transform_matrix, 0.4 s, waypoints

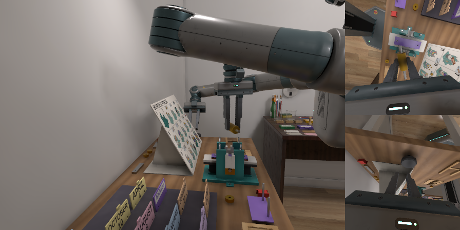R 657 -360 74, -14 70 -71, -98 -19 0, 28. L 394 -25 172, 0 -1 -100, 86 52 0, 29. Camera 281 793 363, 39 -90 -17, -92 -39 -3
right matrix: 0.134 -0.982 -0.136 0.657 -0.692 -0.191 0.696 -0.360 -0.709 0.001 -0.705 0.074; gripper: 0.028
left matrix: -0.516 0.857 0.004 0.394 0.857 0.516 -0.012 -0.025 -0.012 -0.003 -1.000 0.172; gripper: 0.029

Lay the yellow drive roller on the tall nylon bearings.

right matrix: 0.134 -0.982 -0.136 0.656 -0.692 -0.191 0.696 -0.360 -0.709 0.001 -0.705 0.074
left matrix: -0.198 0.980 0.000 0.395 0.980 0.198 -0.002 0.032 -0.002 -0.001 -1.000 0.147; gripper: 0.000
